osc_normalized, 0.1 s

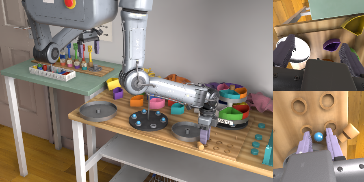R 263 -468 29, 0 -1 -100, -100 0 0, 31. L 439 266 257, 0 0 -100, 95 -32 0, 94. Base. Camera -1008 -799 830, 81 43 -41, 47 -88 1

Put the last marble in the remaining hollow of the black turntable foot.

[0.000, 0.000, 0.000, 0.000, 0.000, 0.000, 0.97, 0.000, 0.000, 0.000, 0.000, 0.000, 0.000, -1.00, 0.000, 0.000, 0.000]
